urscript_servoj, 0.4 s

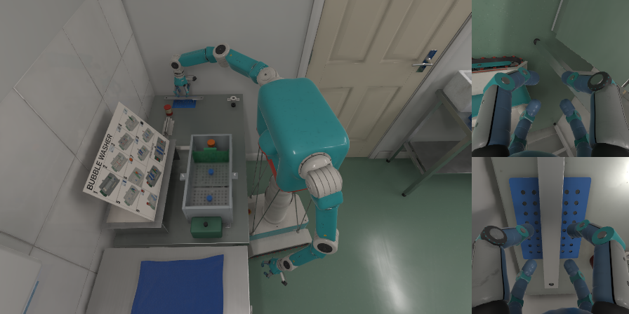R joints 63 76 -82 46 110 -72 -52, 468 -659 873, 2 2 -100, 85 53 3, 55, tips 0 -34 123, 34 0 123, 0 35 123, -34 0 123. L joints -12 24 -32 46 -36 6 -53, 176 371 414, 45 -15 -88, 57 80 16, 40, tips 0 27 123, 26 0 123, 0 -26 123, -26 0 123. Torso joints 442. Base. Camera 394 634 1883, -12 -58 -81, -98 21 -1
servoj([1.0975, 1.3293, -1.4310, 0.8089, 1.9203, -1.2589, -0.9047]) # right
rq_move(143) # right
set_thumb([0.000, -0.034, 0.123]) # right
set_index([0.034, 0.000, 0.123]) # right
set_middle([0.000, 0.035, 0.123]) # right
set_ring([-0.034, 0.000, 0.123]) # right
servoj([-0.2019, 0.4246, -0.5670, 0.8103, -0.6342, 0.1130, -0.9201]) # left
rq_move(175) # left
set_thumb([0.000, 0.027, 0.123]) # left
set_index([0.026, 0.000, 0.123]) # left
set_middle([0.000, -0.026, 0.123]) # left
set_ring([-0.026, 0.000, 0.123]) # left
set_torso([0.442])
set_base([0.000, 0.000, 0.0000])

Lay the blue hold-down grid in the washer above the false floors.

servoj([1.0678, 1.2848, -1.4250, 0.7589, 1.9209, -1.2431, -0.9226]) # right
set_ring([-0.035, 0.000, 0.123]) # right
set_index([0.027, 0.000, 0.123]) # left
set_middle([0.000, -0.027, 0.123]) # left
set_ring([-0.027, 0.000, 0.123]) # left
set_base([0.000, 0.000, -0.0004])
